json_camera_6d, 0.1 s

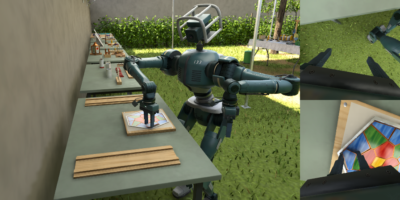R -4 130 1308, 1 94 34, -65 -25 72, 39. L 362 136 1116, 0 94 34, 16 -33 93, 110. Base. Camera 1400, -1 -94 -34
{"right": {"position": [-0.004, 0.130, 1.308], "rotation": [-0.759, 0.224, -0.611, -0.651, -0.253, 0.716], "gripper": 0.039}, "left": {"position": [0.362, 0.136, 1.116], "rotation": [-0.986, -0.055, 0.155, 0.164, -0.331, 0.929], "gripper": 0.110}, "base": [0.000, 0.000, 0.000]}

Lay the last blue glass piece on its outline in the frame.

{"right": {"position": [-0.003, 0.130, 1.307], "rotation": [-0.757, 0.225, -0.614, -0.654, -0.252, 0.714], "gripper": 0.029}, "left": {"position": [0.362, 0.136, 1.116], "rotation": [-0.986, -0.056, 0.156, 0.165, -0.331, 0.929], "gripper": 0.110}, "base": [0.000, 0.000, 0.000]}
